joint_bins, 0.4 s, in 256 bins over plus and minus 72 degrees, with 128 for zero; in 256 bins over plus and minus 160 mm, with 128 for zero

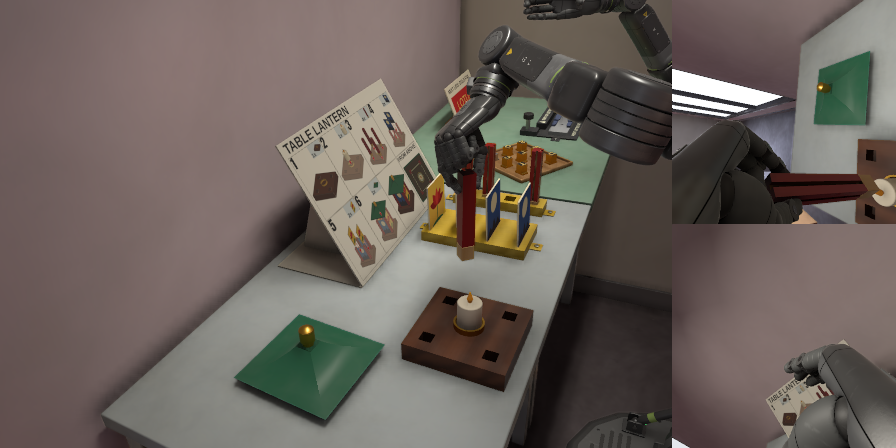R joints 39 56 6 114 -83 54 -101, 443 -251 492, 16 99 3, 99 -16 3, 96, tips 15 -12 123, 21 106 124, 4 106 125, -13 107 122, -28 104 102. L joints 121 46 -109 100 72 -115 76, 450 349 308, -31 34 -89, -72 -69 0, 7, tips 15 -32 123, 15 -62 125, 7 -45 63, -10 -42 56, -22 -42 51. Torso joints 381. Base. Camera 199 1169 725, 46 -74 -49, -87 -48 -9

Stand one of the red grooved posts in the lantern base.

128 128 128 128 128 128 128 255 128 128 128 128 128 128 128 128 128 128 128 128 128 128 128 140 134 104 129 141 128 149 0 129 129 129 128 128 128 128 128 128 128 128 128 128 128 128 129 128 128 128
